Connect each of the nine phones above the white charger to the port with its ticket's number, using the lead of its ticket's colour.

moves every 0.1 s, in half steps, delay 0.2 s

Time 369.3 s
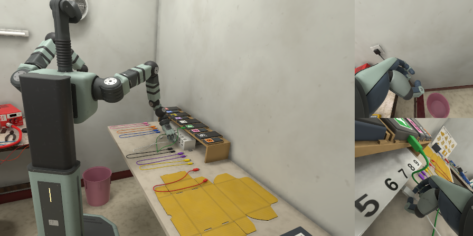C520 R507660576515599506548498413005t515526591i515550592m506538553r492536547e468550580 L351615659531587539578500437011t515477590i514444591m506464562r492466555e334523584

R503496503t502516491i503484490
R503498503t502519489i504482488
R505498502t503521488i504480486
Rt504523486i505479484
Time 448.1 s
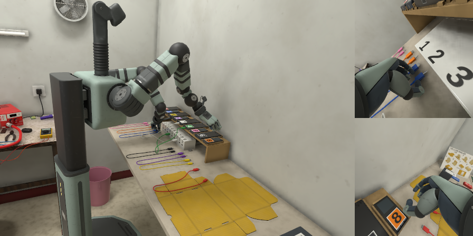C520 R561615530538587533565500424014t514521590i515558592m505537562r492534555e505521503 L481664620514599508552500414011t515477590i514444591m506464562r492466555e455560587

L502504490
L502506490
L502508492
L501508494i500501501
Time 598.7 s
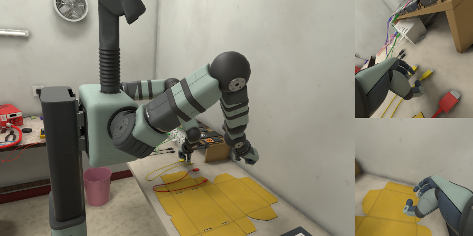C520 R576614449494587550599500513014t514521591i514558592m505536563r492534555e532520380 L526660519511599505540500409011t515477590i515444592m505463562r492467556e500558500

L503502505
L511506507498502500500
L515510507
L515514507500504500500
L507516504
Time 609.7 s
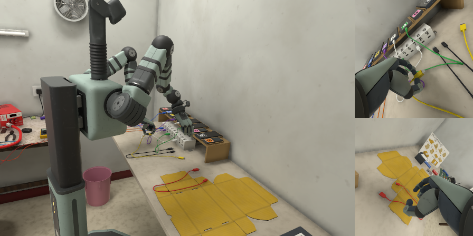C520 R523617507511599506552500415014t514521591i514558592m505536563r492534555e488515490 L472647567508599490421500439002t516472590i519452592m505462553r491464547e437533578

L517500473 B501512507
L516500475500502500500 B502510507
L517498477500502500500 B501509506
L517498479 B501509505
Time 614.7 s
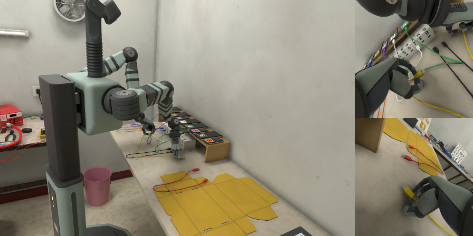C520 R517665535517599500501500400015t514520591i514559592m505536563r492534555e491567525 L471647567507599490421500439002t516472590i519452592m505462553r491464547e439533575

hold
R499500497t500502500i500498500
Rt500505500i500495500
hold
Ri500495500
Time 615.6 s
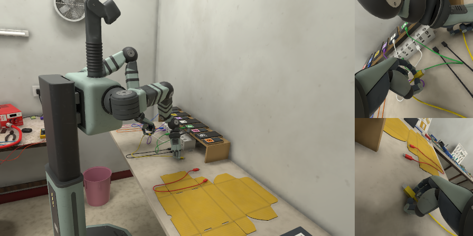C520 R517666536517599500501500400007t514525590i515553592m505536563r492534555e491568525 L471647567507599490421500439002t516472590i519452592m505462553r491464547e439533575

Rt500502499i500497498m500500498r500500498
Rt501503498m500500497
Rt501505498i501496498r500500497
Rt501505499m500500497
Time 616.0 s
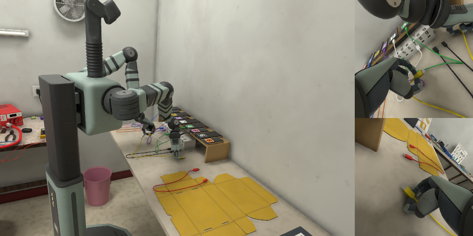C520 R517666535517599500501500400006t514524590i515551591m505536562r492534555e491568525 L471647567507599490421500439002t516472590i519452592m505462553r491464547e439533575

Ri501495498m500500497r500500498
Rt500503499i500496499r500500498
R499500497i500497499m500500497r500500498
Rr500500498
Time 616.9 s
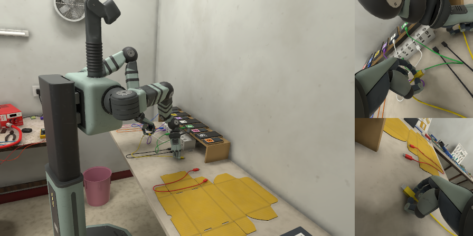C520 R517666536517599500501500400005t514526590i515550592m505537555r492535549e491568525 L471647567507599490421500439002t517472590i519452592m505462553r491464547e439533575

R498466499t501509496i502491495m500500499 L511470510500504500500
R497446496t501507498i501493497m500500498r499501498 L518454518500508500500
R496430494t501504498i500495498 L523438525500510500500
R494418486500502500500 L526426532500512500500
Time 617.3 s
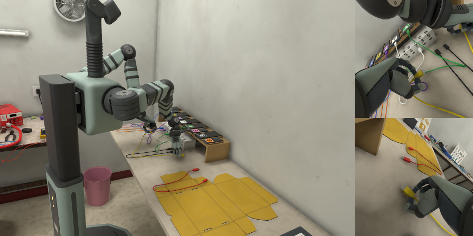C520 R517661536517599500502500400005t515526590i516550592m506537554r492536548e491565525 L473643569507599490419499441002t517472590i519452592m505462553r491464547e436530576

R488410476 L532418534501512498500
R482410466500504500500 L535414536501512498500
R479412458 L535412536500514500500
R478416455t500505498i501494497 L534414534500514500500
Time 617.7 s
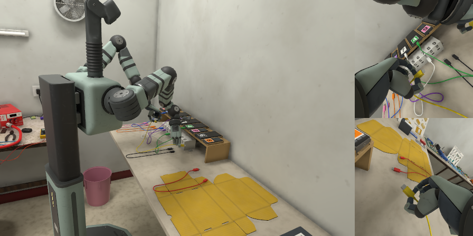C520 R515643532517599500501500400005t515526590i515550592m506537553r491536547e493549520 L480626577507599489415500448002t517472590i519452592m505462553r491464547e422519579

R477416452499504502500t500506498i501493497e494422454 L534416535502512501500
R478416451t500508497i501492496 L531426532500512500500
R477418452500504500500t500504498i501495498 L525436526500510500500
R477420452t500505498e470430449 L519448521500508500500
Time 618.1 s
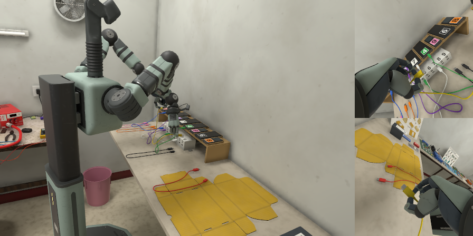C520 R511626524517599500498500400005t515525590i515550592m506537553r491536547e495530510 L487610584505599489410500456002t517472590i519452592m505462553r491464547e411512578

R478422455t500506498i501494497e461434449 L515460514500506500500
R481428459499502502500t501505498i501495497e469448450 L508478506
R483438464499504502500i501495498
R485452472
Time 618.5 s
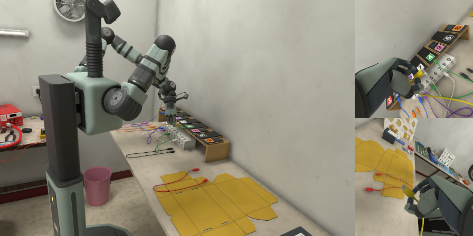C520 R506607513517599500497501400005t514525590i515550592m506537553r491536547e489514497 L491597589504599488407500462002t517472590i519452592m505462553r491464547e407511578

R490464479
R495480488
hold
hold
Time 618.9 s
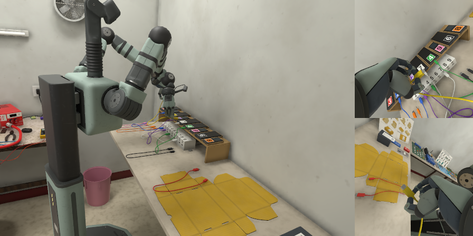C520 R504597508516599500495500400005t515525590i515550592m506537553r491536547e485507488 L492597589504599488407500462002t517472590i519452592m505462553r491464547e407511578

R499500497 L498498499
hold
B501501503
B503504512
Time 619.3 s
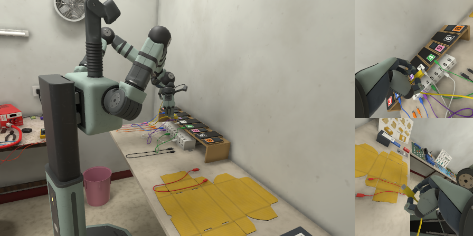C520 R504597507516599499495500400005t515525590i515550592m506537553r491536547e484507488 L492597590504599488407500462002t517472590i519452592m505462553r491464547e407511578

B507508527
B510513541
B513516553
B515519562
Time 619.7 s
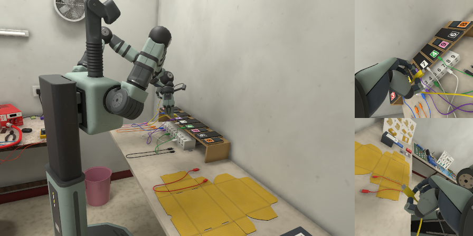C520 R503597512516599500499501400005t515525590i515550592m506537553r491536547e484507493 L488597594505599489409500458002t517472590i519452592m505462553r491464547e403511580

B517521569
B517523571
B517522570
B516521567
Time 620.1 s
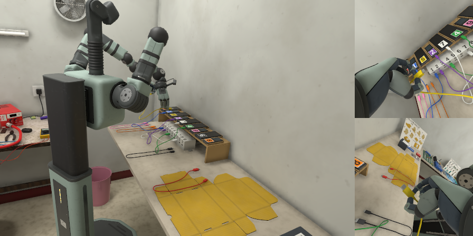C520 R494597544516599503520500402005t515525590i515550592m506537553r491536547e481507517 L462597621507599490420500440002t517472590i519452592m505462553r491464547e385511588

B515519560
B512516550
B509511538
B506507525
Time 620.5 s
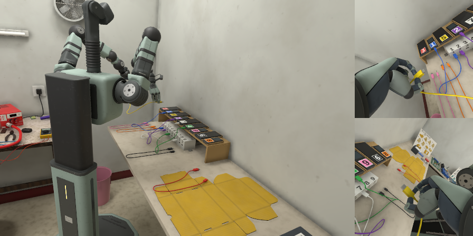C520 R479597571515599506539500408005t515525590i515550592m506537553r491536547e472507543 L432597641509599491433500426002t517472590i519452592m505462553r491464547e363510592

hold
hold
hold
hold
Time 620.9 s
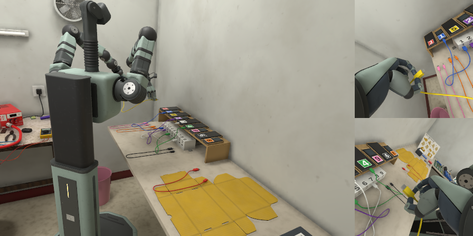C520 R473597579515599507545500411005t515525590i515550592m506537553r491536547e467507552 L422597645510599492438500422002t517472590i519452592m505462553r491464547e355510593

hold
hold
hold
hold
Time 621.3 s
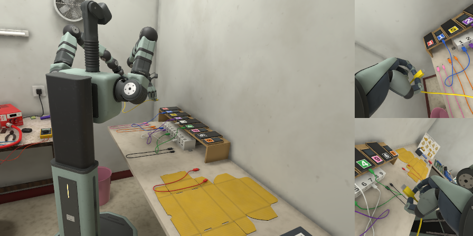C520 R474597578515599507544500410005t515525590i515550592m506537553r491536547e467507552 L424597645510599492438500422002t517472590i519452592m505462553r491464547e355511593

hold
hold
hold
hold
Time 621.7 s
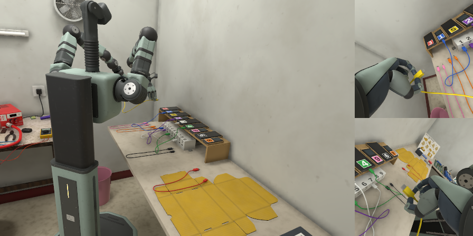C520 R474597578515599507544500410005t515525590i515550592m506537553r491536547e467507552 L423597645510599492438500422002t517472590i519452592m505462553r491464547e355511593

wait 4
R502516499 L504506488
R504538502501498502500 L508516476
R508560504499496503500 L513524465
R511578505501496504500t500504498i501495497m500500501r500500501 L517532457
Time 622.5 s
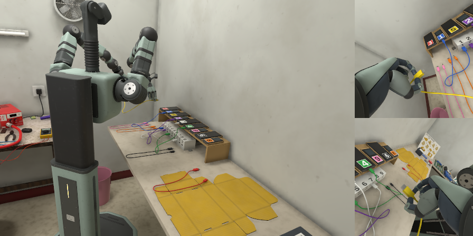C520 R474597579515599507544500410005t515525590i515550592m506537553r491536547e467507553 L423597644510599492438500422002t517472590i519452592m505462553r491464547e355511593

R512592507501496504500 L521540448
R513600508501496504500t500505498i501494497 L522544442
R517602511502496503500t500506498i501493497m500500499 L520540446
R521602513502496503500t500507497i501492496r500500499 L517534453
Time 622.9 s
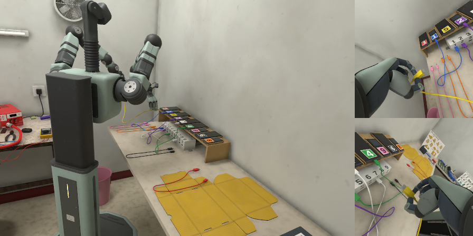C520 R476615580512599507547501412005t515525590i516550592m506537554r491536548e472516563 L427605635510599492438500422002t517472590i519452592m505462553r491464547e360511593

R527598516501494504500t500508497 L514528460
R535594517501496504500t501510496i502490495 L511522469
R543584522 L505510482
R548572521 L500502493
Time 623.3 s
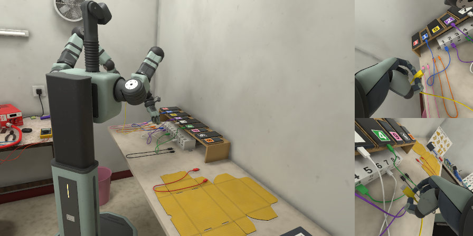C520 R481638584509599508550503413005t514525590i515550592m506537553r491536547e476532575 L431613625510599492438500422002t517472590i519452592m505462553r491464547e367512593

R542558520i500490494
R534544516
R524530511
R516520506t501508497i502492496
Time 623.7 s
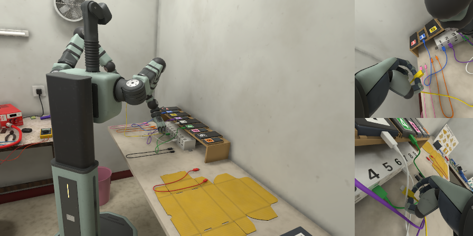C520 R491655589507599508550503414005t514526590i517549592m506537553r491536547e478546581 L432615623510599492438500422002t517472590i519452592m505462553r491464547e369512593

R508508502t501506498i501494498
hold
R499498498
Ri501494497m500500501
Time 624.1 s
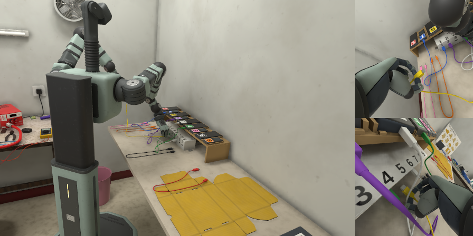C520 R495660591507599508550503414005t514525591i515549592m506537553r491536547e479551582 L432615623510599492438500422002t517472590i519452592m505462553r491464547e369512593

R499500498500498500500
hold
hold
R499498498
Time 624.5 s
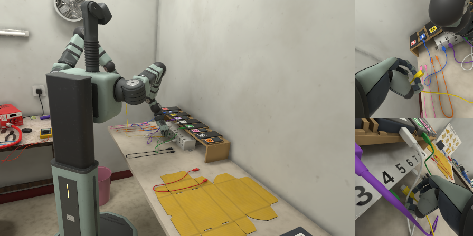C520 R495660591507599509551504414005t514525591i515549593m506537553r491536547e479551582 L432615623510599492438500422002t517472590i519452592m505462553r491464547e369512593

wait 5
R503496501502500499500
R507496503502500496500
R511496502504498495500
R511496502502498496500
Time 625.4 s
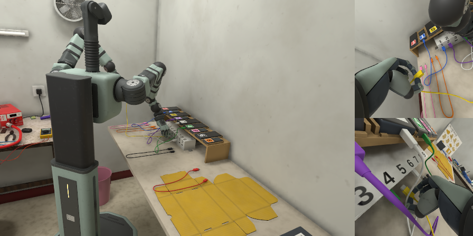C520 R495659591508599509551504414005t514525591i515549592m506537553r491536547e479551582 L432615623510599492438500422002t517472590i519452592m505462553r491464547e369512593

hold
R502498499502500499500
hold
R499498498
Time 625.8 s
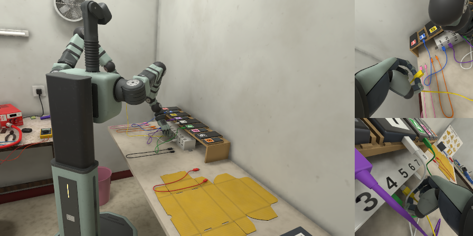C520 R497659592510599511552504415005t514525591i515549592m506537554r491536547e479551582 L432615623510599492438500422002t517472590i519452592m505462553r491464547e369512593

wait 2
R501498497499496498500
R503500498501494497500
R503500498501496497500
R502498499
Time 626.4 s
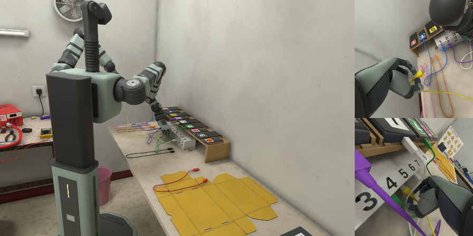C520 R498659592511599511554503416005t514525591i515549592m506537553r491536547e479551582 L432615623510599492438500422002t517472590i519452592m505462553r491464547e369512593

R503498501
hold
R504498499
Rt501508497i501493496
